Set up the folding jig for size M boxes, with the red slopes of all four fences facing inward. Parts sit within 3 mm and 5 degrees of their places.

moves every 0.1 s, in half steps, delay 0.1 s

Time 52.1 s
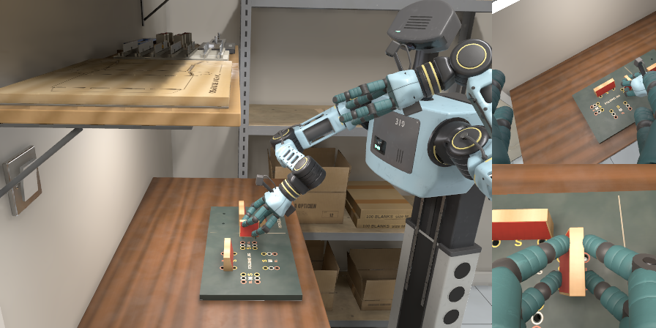C520 R505638503431572496496502600007t519490630i519513630m481514631r481483630e535601581 L551541448414545525539526588112t519566631i519434631m481434631r481566631e627575396

R502510501
hold
hold
hold
hold
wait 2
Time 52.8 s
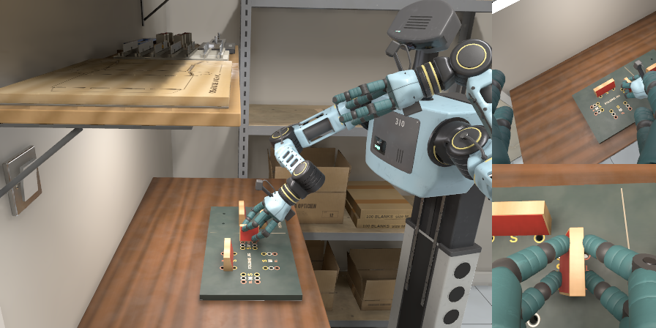C520 R505640503432573496496503600007t519490630i519513630m481514631r481483630e534600581 L551541448414545525539526588112t519566631i519434631m481434631r481566631e627575396

R501498504
hold
Rt500513494m500476487
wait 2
R501500502
R501504502e496494495
R501508502502502501500e494490494
R501510502e492486494
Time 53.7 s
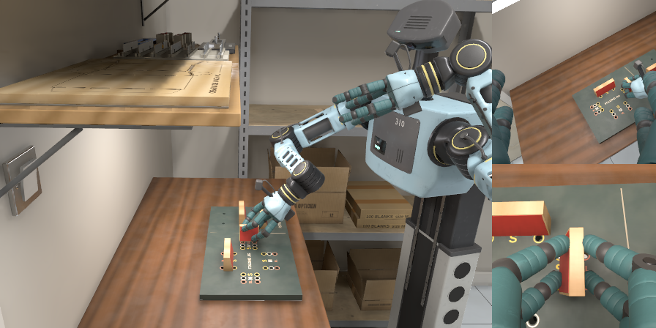C520 R505640503432573496496503600007t519490630i519513630m481514630r481483630e534600581 L551541448414545525539526588112t519566631i519434631m481434631r481566631e627575396

R501512502e493486496
R501512502e493488498
R501512504e494488500
R503512503e494488500
R501512502e495490497
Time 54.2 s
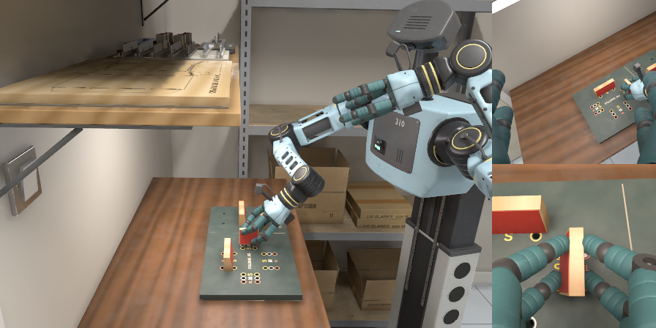C520 R505643503431573497497501600007t519490630i519513630m481514630r481483630e532596580 L551541448414545525539526588112t519566631i519434631m481434631r481566631e627575396

R501512502e494488500
R501508502499500498500e496490499
Re498494499
hold
hold
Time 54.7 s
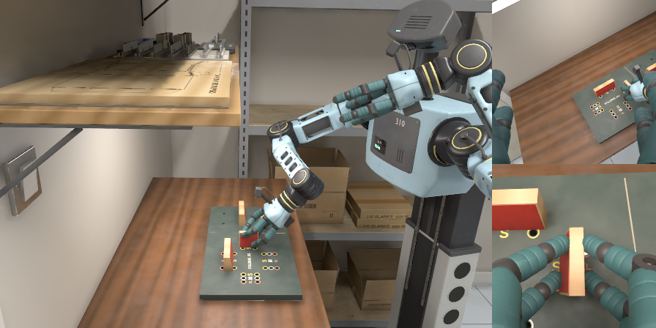C520 R505645503432573497497502600007t519490630i519513630m481514630r481483630e531595580 L551541448414545525539526588112t519566631i519434631m481434631r481566631e627575396

R501500502
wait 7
Rt500512495i500478489m500477488r500524489
Rt500506498i500489496m500489496r500512496
Rt500499500i500501500m500501500r500499500
Rt500498500i500502500m500502500r500498500
R501500502t500496500i500504500m500504500r500496500
Rt500491500i500506500m500506500r500494500
Rt500491500i500506500m500508500r500494500
Ri500504500m500508500r500498500
